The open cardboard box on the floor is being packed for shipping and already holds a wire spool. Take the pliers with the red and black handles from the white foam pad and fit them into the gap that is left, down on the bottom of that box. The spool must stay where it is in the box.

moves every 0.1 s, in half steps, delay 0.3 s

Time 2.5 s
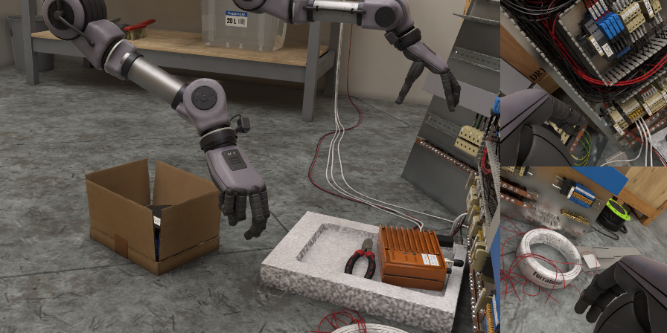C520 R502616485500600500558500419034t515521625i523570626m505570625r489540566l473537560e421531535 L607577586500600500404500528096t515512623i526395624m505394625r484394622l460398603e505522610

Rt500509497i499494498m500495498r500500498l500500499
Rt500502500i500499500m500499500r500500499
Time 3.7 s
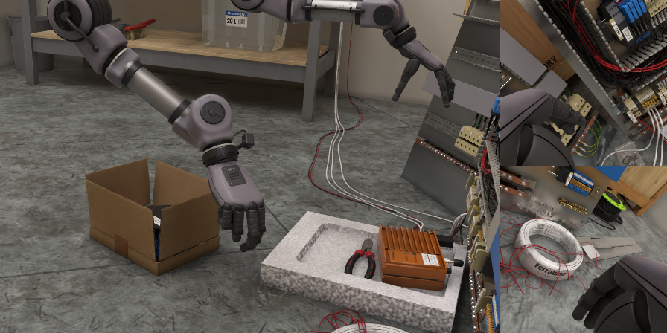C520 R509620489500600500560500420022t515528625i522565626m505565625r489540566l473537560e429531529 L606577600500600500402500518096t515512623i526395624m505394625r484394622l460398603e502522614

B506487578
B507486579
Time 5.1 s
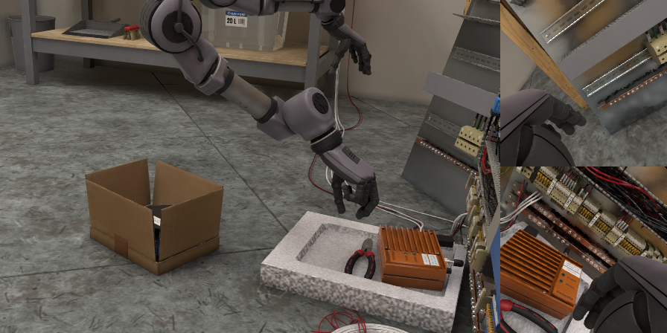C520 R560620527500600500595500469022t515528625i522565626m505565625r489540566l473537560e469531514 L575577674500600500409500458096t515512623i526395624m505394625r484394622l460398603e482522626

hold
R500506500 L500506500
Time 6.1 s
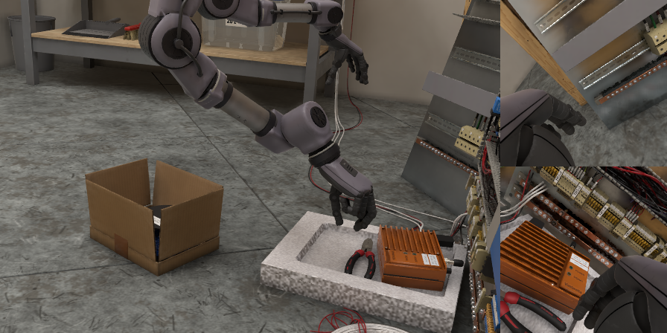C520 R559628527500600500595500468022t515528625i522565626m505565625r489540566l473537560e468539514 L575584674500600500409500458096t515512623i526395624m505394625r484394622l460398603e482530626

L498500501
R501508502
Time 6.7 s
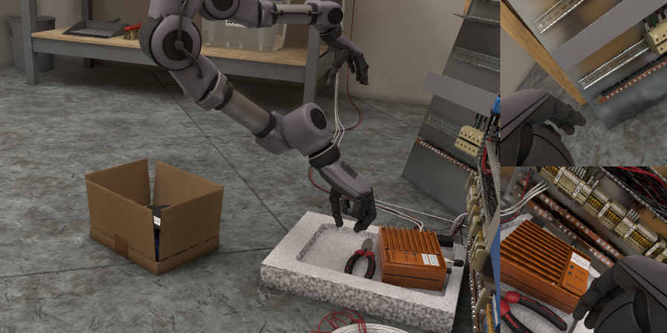C520 R559629528500600500595500468022t515528625i522565626m505565625r489540566l473537560e471540516 L575584674500600500409500458096t515512623i526395624m505394625r484394622l460398603e482530626

R503564505
R497550499
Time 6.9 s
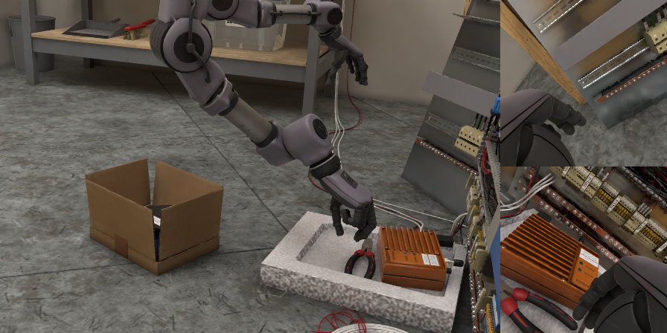C520 R561638531500600500595500469022t515528625i522565626m505565625r489540566l473537560e480541519 L575584674500600500409500458096t515512623i526395624m505394625r484394622l460398603e482530626

R495536496
R497522499
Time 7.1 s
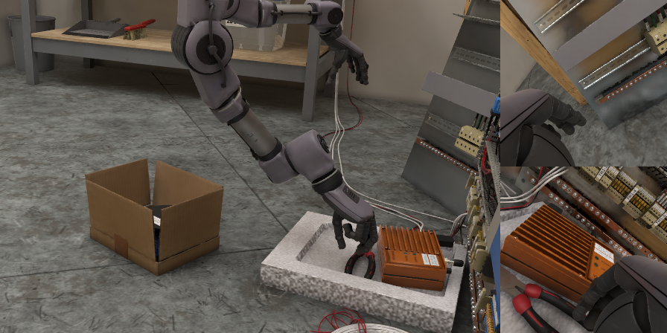C520 R563646532500600499595500469022t515528625i522565626m505565625r489540566l473537560e488541520 L575584674500600500409500458096t515512623i526395624m505394625r484394622l460398603e482530626

hold
R501504502
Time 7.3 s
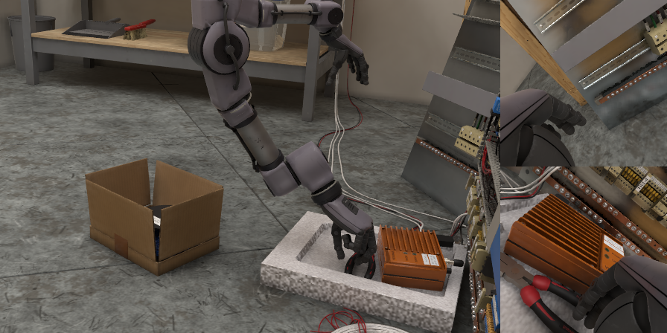C520 R563651532500600499595500469022t515528625i522565626m505565625r489540566l473537560e493541521 L575584674500600500409500458096t515512623i526395624m505394625r484394622l460398603e482530626

hold
hold
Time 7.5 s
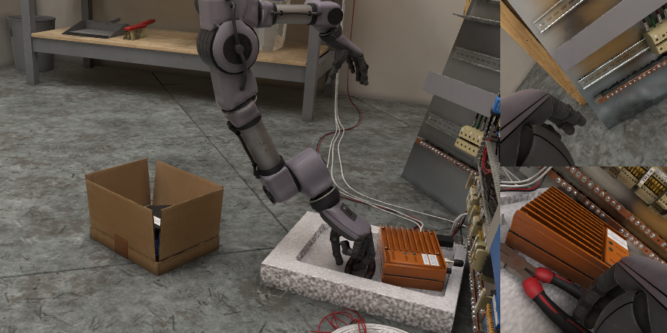C520 R562653532500600500595500469022t515528625i522565626m505566625r489540566l473537560e495541521 L575584674500600500409500458096t515512623i526395624m505394625r484394622l460398603e482530626

hold
Rt500501500i500499500m500499500
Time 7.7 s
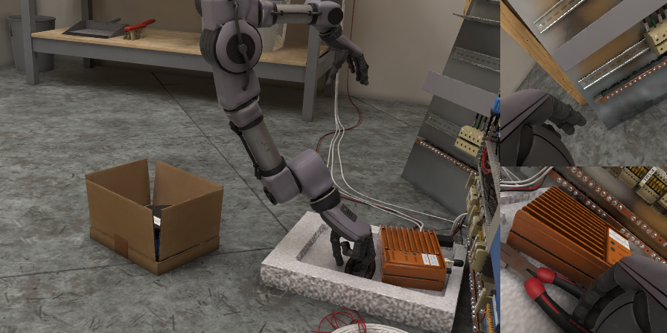C520 R562653532500600500595500469022t515528625i522565626m505566625r489540566l473537560e495541521 L575584674500600500409500458096t515512623i526395624m505394625r484394622l460398603e482530626

Rt500505500i500495500m500496500
Rt500506500i499494500m500495500
Rt500506500i499494500m500499500
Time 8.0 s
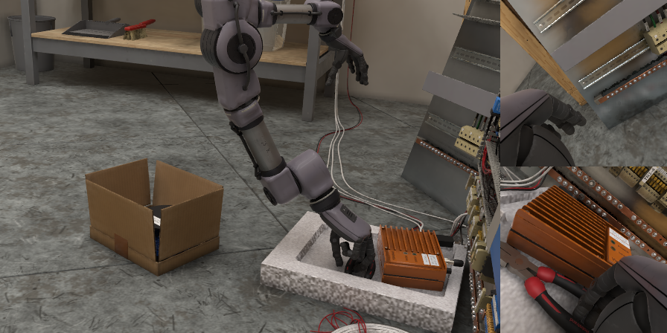C520 R562653532500600500595500469022t515529625i522565626m505565625r489540566l473537560e495541521 L575584674500600500409500458096t515512623i526395624m505394625r484394622l460398603e482530626

Rt500505500
Rt500505500i500499500
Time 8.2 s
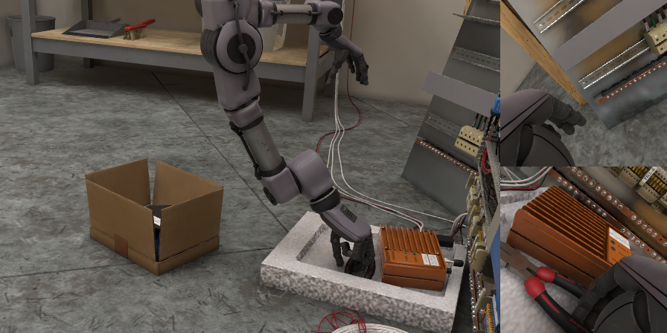C520 R562653532500600500595500469015t515532625i522562626m505563626r489540566l473537560e495541521 L575584674500600500409500458096t515512623i526395624m505394625r484394622l460398603e482530626

Rt501509497i499494498m500495498l500500499
Rt503524490i499485495m500487495r500500497l500500498
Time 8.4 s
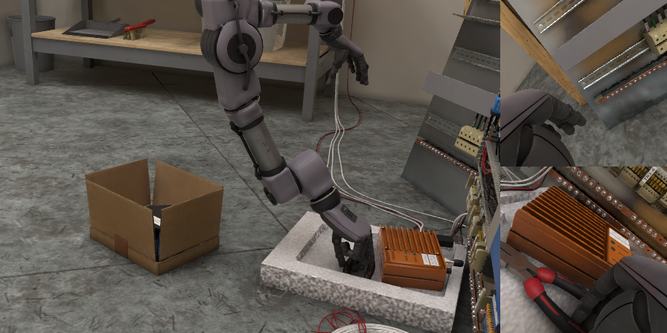C520 R563653532500600500595500469012t515534625i522560626m505563626r489540566l473537560e495541521 L575584674500600500409500458096t515512623i526395624m505394625r484394622l460398603e482530626

Rt505536480i498477490m500481491l500500497
R500480500500500496500t505539477i498475488m500481490r500500497
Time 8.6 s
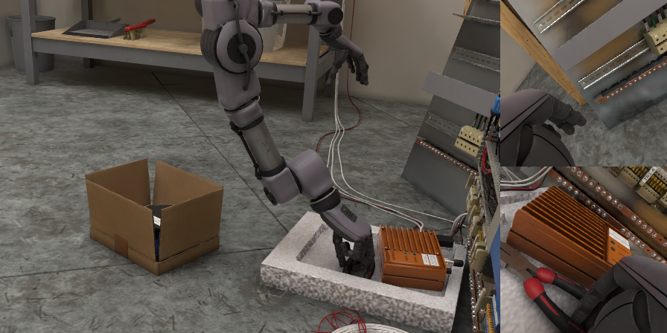C520 R562653532500600500595500469010t515536625i522561626m505563625r489540566l473537560e495541521 L575584674500600500409500458096t515512623i526395624m505394625r484394622l460398603e482530626

R500448500497500490500t506539477r500500497l500500498
R496420500495500487500t506538478r500500497l500500498
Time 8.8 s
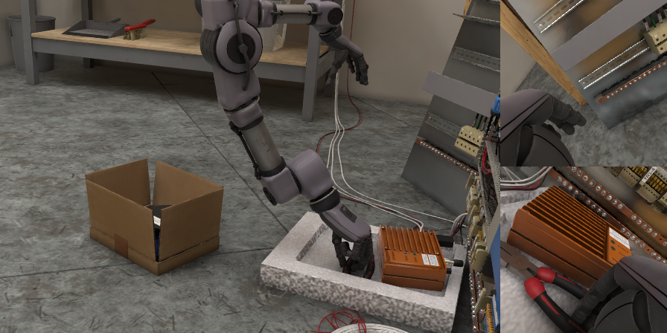C520 R562653532500600500595500469007t515537624i522559626m505560624r489540564l473538558e495541521 L575584674500600500409500458096t515512623i526395624m505394625r484394622l460398603e482530626

R492402502496498486500t507538478i498475488r500500497l500500498
R491394501497496490500m500481490r500500497l500500498
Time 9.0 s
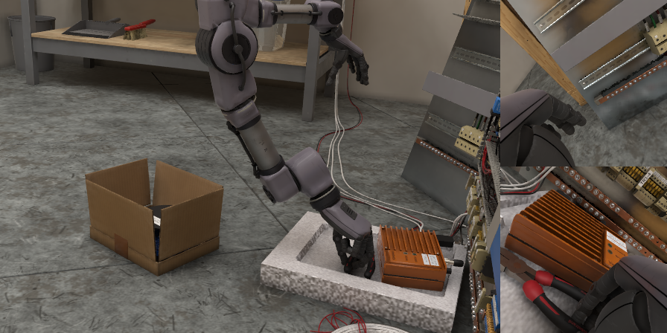C520 R563648532503600499595497469006t514538624i522559626m505560624r489540562l473537557e488541519 L575584674500600500409500459096t515512623i526395624m505394625r484394622l460398603e482530626

R493390500500492496500
R487396501499482498500r500501497l500501498
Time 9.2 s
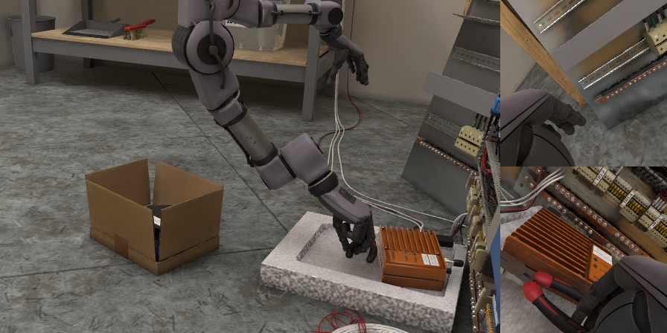C520 R562638532508600498595492470006t514538624i522559626m505560624r489540560l473538555e477541517 L575584674500600500409500458096t515512623i526395624m505394625r484394622l460398603e482530626

R476408502499472498500
R464428502499466498500
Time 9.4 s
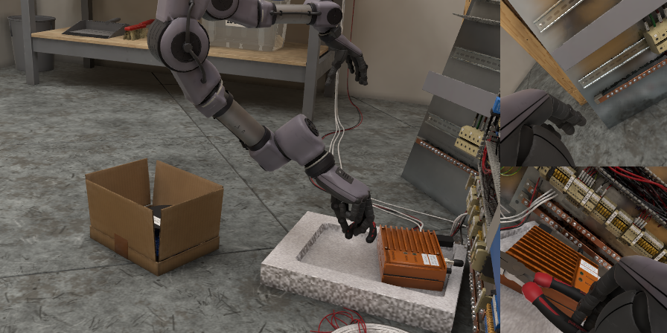C520 R560627532509600498596491472006t514538624i522559626m505560624r489540559l473538554e468539516 L575584674500600500409500459096t515512623i526395624m505394625r484394622l460398603e482530626

R459454501501464497500r500501499l500501498
R459476501502464499500
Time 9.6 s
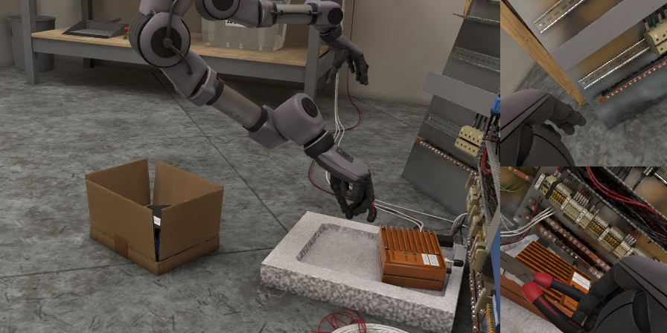C520 R558617532509600498598490482006t514538624i522559626m505560624r488541557l473538553e460537514 L575584674500600500409500459096t515512623i526395624m505394625r484394622l460398603e482530626

R462490501500464500500
R461496504500462500500
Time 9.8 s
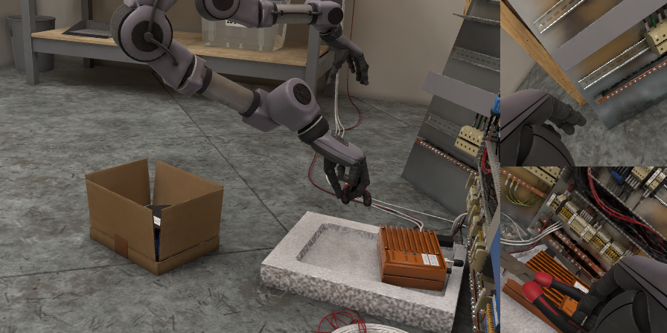C520 R553612532510599500599490495006t514538624i522559626m505560624r488541557l473539553e453534512 L575584674500600500409500459096t515512623i526395624m505394625r484394622l460398603e482530626

R460498502500462500500
R457498502502462499500
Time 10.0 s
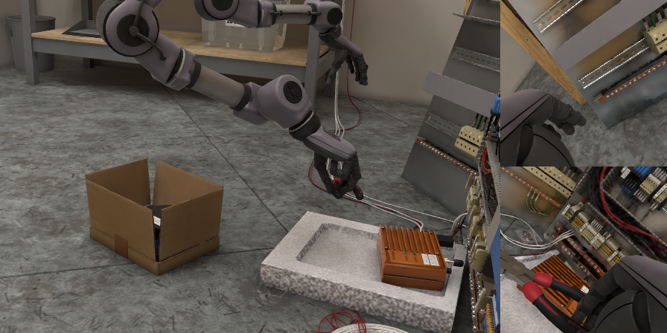C520 R549610532510600501599490508006t514538624i522559626m505560624r488542556l472539551e449532510 L575584674500600500409500458096t515512623i526395624m505394625r484394622l460398603e482530626

R459498501502464499500
R459500501500462500500
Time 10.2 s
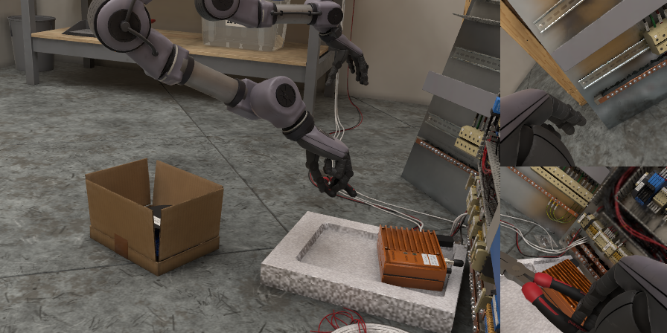C520 R544610533509600502597490522006t514538624i522559626m505560624r488542556l472539551e446530507 L575584674500600500409500458096t515512623i526395624m505394625r484394622l460398603e482530626

R459500501500462500500
R459498501500462500500
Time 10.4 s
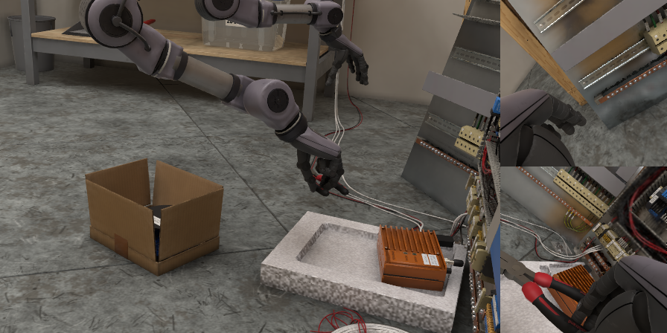C520 R540610533509599504593490535006t514538624i522559626m505560624r488542556l472539551e443528505 L575584674500600500409500458096t515512623i526395624m505394625r484394622l460398603e482530626

R460498502500464500500
R457500502503464501500
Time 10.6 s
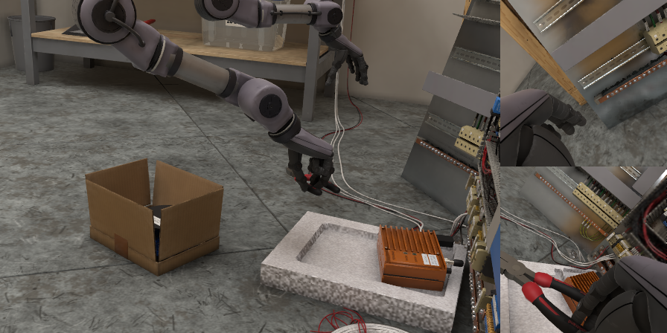C520 R535610533509599505587490548006t514538624i522559626m505560624r488542556l472539551e442526501 L575584674500600500409500458096t515512623i526395624m505394625r484394622l460398603e482530626

R457500502503462501500
R459498501501462502500
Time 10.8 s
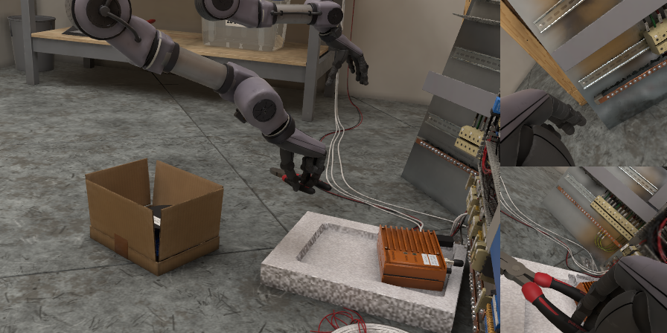C520 R531610534509599505580490559006t514538624i522559626m505560624r488542556l472539551e441524498 L575584674500600500409500458096t515512623i526395624m505394625r484394622l460398603e482530626

R459500501501462502500t508538479i498474488r500501499l500501499
R457500502501462502500
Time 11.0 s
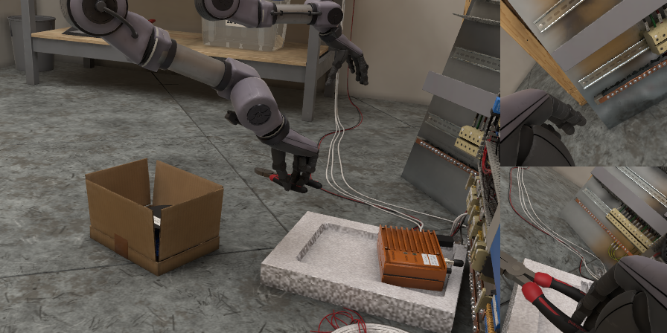C520 R526610534508599507571489570006t514538624i522559626m505560624r488542556l472539551e440523493 L575584674500600500409500458096t515512623i526395624m505394625r484394622l460398603e482530626

R457498502501462502500
R457498502501462502500 L500500500
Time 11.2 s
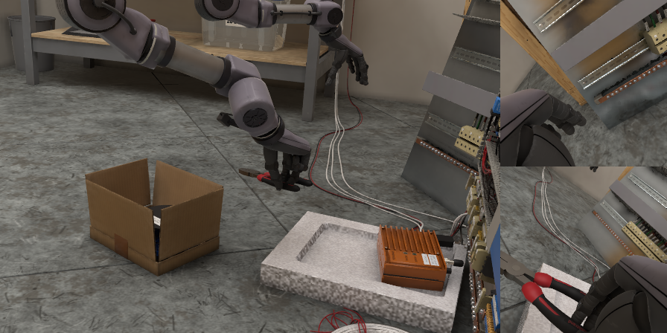C520 R522610534507599508561489579006t514538624i522559626m505560624r488542556l472539551e441521490 L575584674500600500409500458096t515512623i526395624m505394625r484394622l460398603e482530626

R459500501501462502500
R459500501501464502500
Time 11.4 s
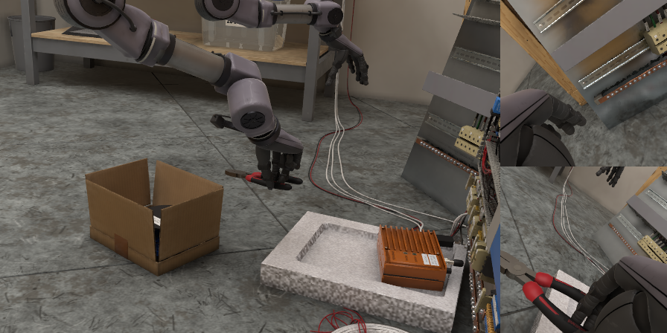C520 R517610534505599509549490587006t515538624i522559626m505560624r488543555l472540550e441520487 L575584674500600500409500458096t515512623i526395624m505394625r484394622l460398603e482530626

R459500501501464502500
R460500502501464502500
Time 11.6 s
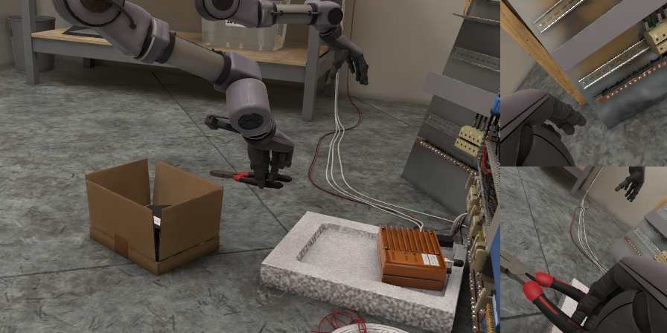C520 R512610535504599510536490593006t515538624i522560626m505560624r488543555l472540550e441519484 L575584674500600500409500458096t515512623i526395624m505394625r484394622l460398603e482530626

R460500502501464502500
R460498502500464500500
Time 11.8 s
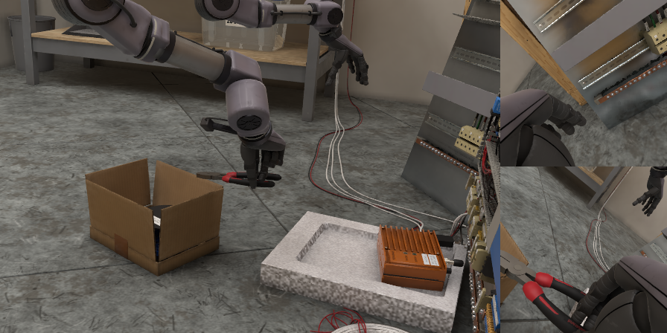C520 R508610535503599510523490597006t515538624i522559626m505560624r488543555l472540550e442518483 L575584674500600500409500458096t515512623i526395624m505394625r484394622l460398603e482530626

R457498502500462500500
R457500502501462502500
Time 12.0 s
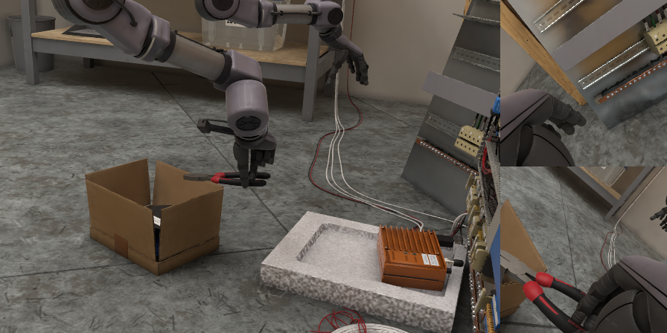C520 R503610535501599510510490599006t515538624i522560626m505560624r488543555l472540550e442518482 L575584674500600500409500458096t515512623i526395624m505394625r484394622l460398603e482530626

R458500503501462502500
R460498502501464502500
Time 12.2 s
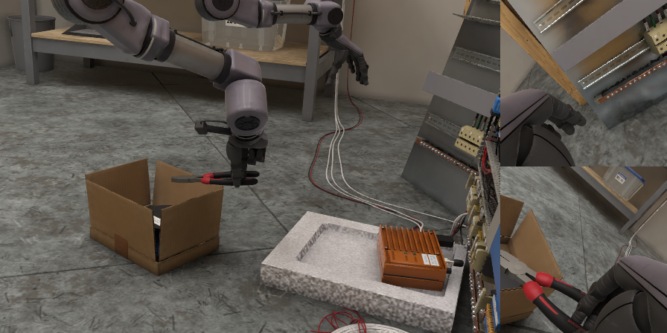C520 R499610535501599510496490599006t515538624i522560626m505560624r488543555l472540550e441518483 L575584674500600500409500458096t515512623i526395624m505394625r484394622l460398603e482530626

R460498502501466502500
R458498503501464502500
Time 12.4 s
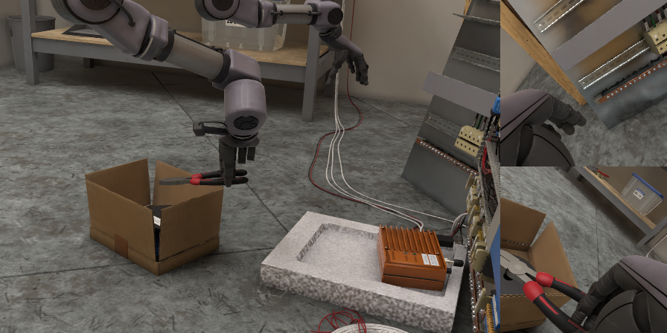C520 R494610535499599510482490598006t515538624i522560626m505560624r488543555l472540550e440519485 L575584674500600500409500458096t515512623i526395624m505394625r484394622l460398603e482530626

R458500503499462503500
R470498504498472501500
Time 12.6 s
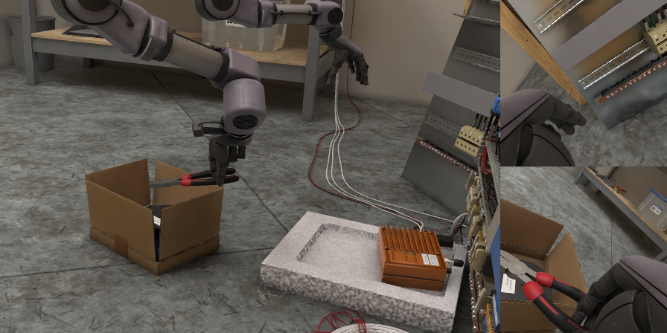C520 R489610536497599510469489595006t515538624i522560626m505560624r488543555l472540550e439519487 L575584674500600500409500458096t515512623i526395624m505394625r484394622l460398603e482530626

R488498503
hold
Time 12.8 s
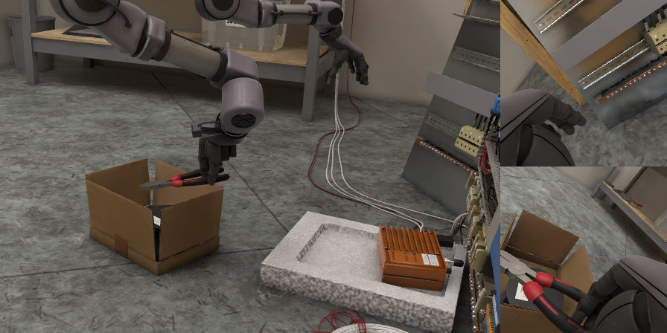C520 R485610536496599510456489589006t515538624i522560626m505560624r488543555l472540550e438520491 L575584674500600500409500458096t515512623i526395624m505394625r484394622l460398603e482530626

R501500497501500502500
hold
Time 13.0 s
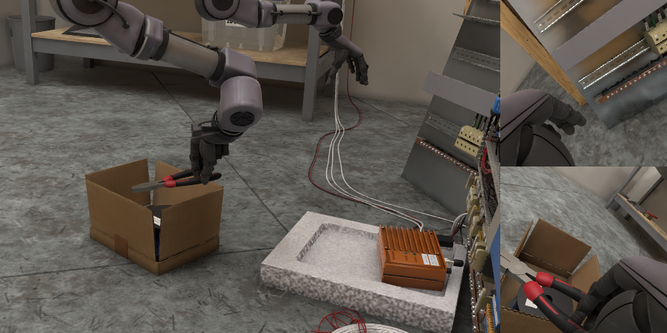C520 R483610537496599509451490587006t515538624i522560626m505560624r488543555l472540550e437520492 L575584674500600500409500458096t515512623i526395624m505394625r484394622l460398603e482530626

R502498499
B499501503
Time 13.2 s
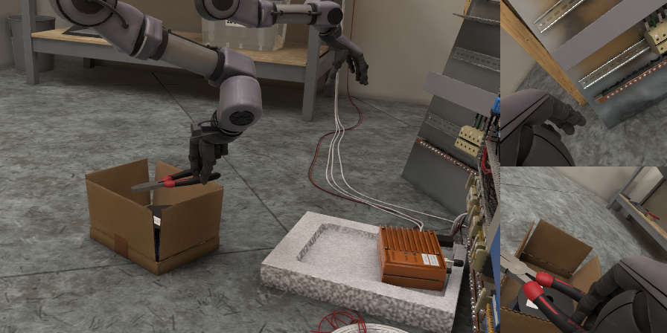C520 R483610536495599509451490587006t515538624i522560626m505560624r488543555l472540550e437520492 L575584674500600500409500458096t515512623i526395624m505394625r484394622l460398603e482530626

B498504511
B497508522
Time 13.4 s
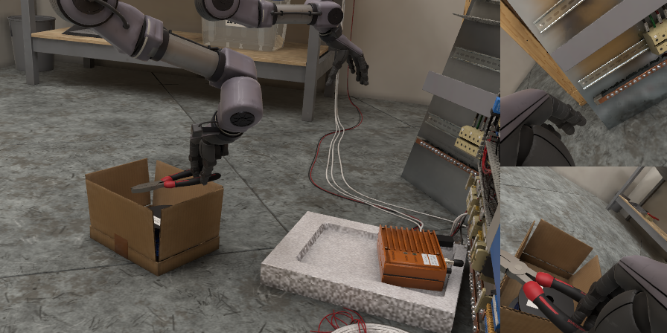C520 R483610536495599510451489587006t515538624i522560626m505560624r488543555l472540550e437520492 L575584674500600500409500458096t515512623i526395624m505394625r484394622l460398603e482530626

B495513533
Rt507537479i498473487m500482491 B493517543
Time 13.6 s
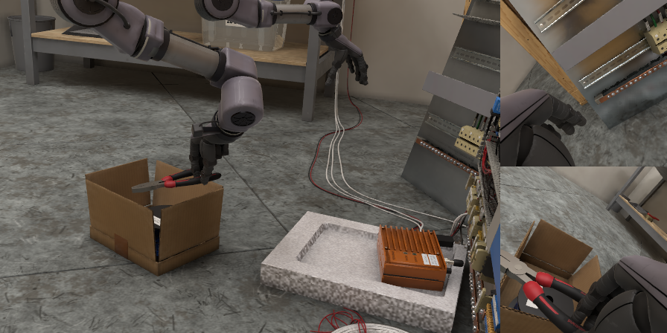C520 R483610537495599509450489586006t515538624i522560626m505560624r488543555l472540550e438520492 L573584675500600500410500457096t515512623i526395624m505394625r484394622l460398603e481530626

B491520553
B489522560
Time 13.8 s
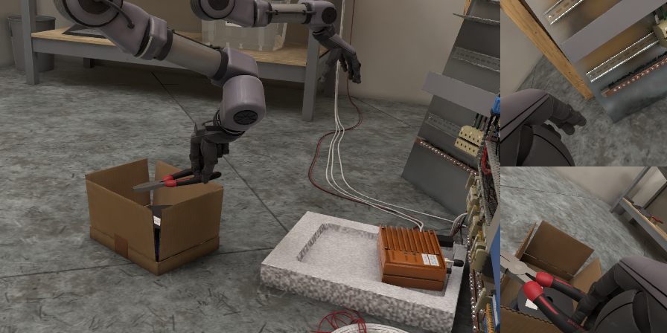C520 R483610539495599509446489584006t515538624i522560626m505560624r488543555l472540550e439520493 L566584683500600500412500453096t515512623i526395624m505394625r484394622l460398603e476530629

B488524566
B487527572
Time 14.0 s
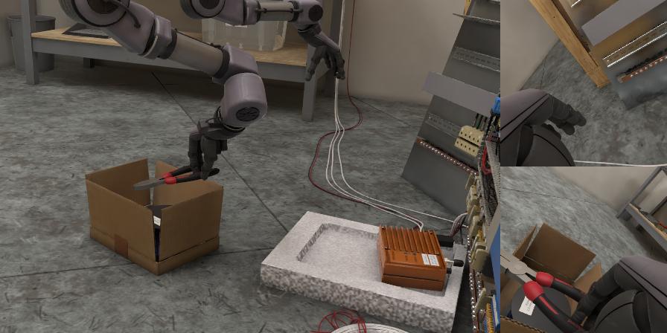C520 R481610546494599509440489579006t516538624i522559626m505560624r488543555l472540550e442520496 L553584695500600500416500446096t515512623i526395624m505394625r484394622l460398603e468530634

B486529577
B486529578
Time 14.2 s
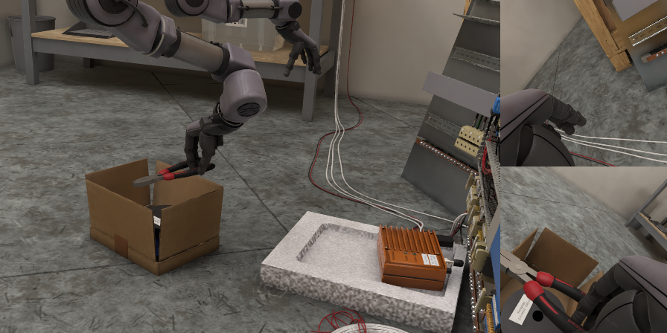C520 R479610552493599508433489573006t516538624i522559626m505559624r488543555l472540550e444520498 L536584708500600500421500438096t515512623i526395624m505394625r484394622l460398603e457530639

B485529580
B486528578
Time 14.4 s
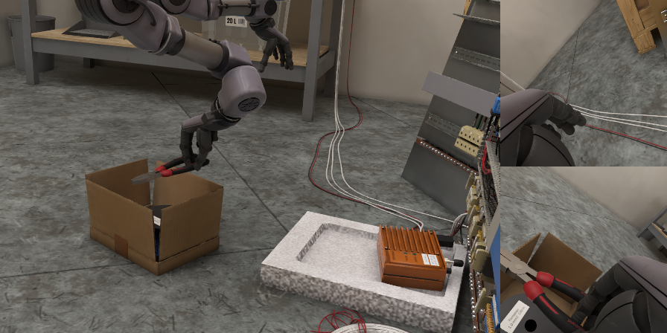C520 R475610559492599507425489565006t516538624i522559626m505559624r488543555l472540550e447520502 L514584720500600500429500430096t515512623i526395624m505394625r484394622l460398603e443530643

B486528577
B487527573
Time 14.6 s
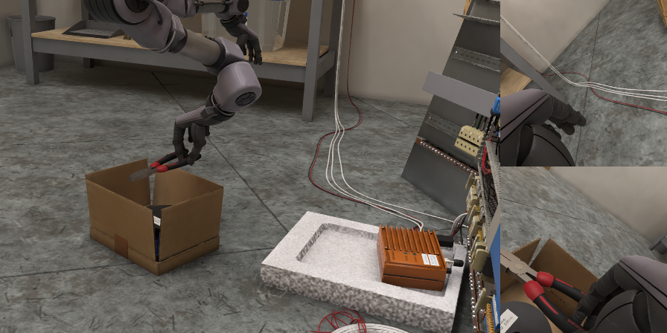C520 R470610567491599506417489555006t516538624i522559626m505559624r488543555l472540550e450520507 L489584732500600500438500422096t515512623i526395624m505394625r484394622l460398603e429530646

B488524565
B490521558
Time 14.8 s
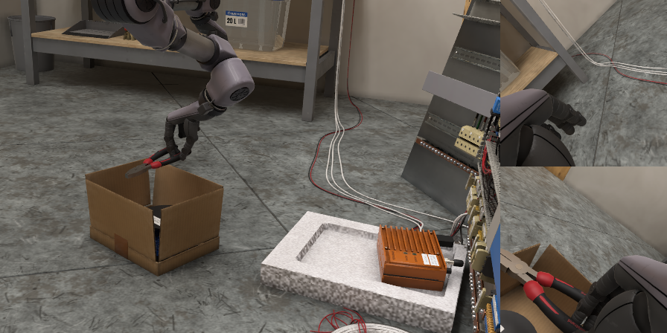C520 R465610573491599505411489545006t516538624i522559626m505559624r488543555l472540550e452520511 L464584739500600500448500415096t515512623i526395624m505394625r484394622l460398603e414530647

B492518550
B493515541
